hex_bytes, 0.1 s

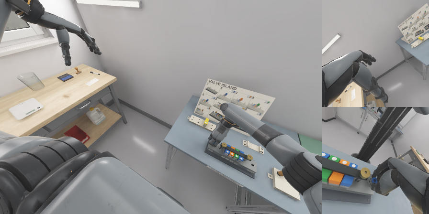R 338 645 293, 1 100 0, -77 1 -64, 11, tips 15 34 123, 25 64 124, 6 60 123, -13 41 63. L -295 168 420, 0 100 0, -51 0 -86, 96, tips 17 13 122, 29 -106 123, 6 -107 125, -18 -107 121. Base. Camera 720, 0 74 68, 100 0 0

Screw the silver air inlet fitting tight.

8088047FF8007F7A79FFF7E578082D80684B81480082B80E800800811800800800800800800000800800800800800800800800800800800800800800800
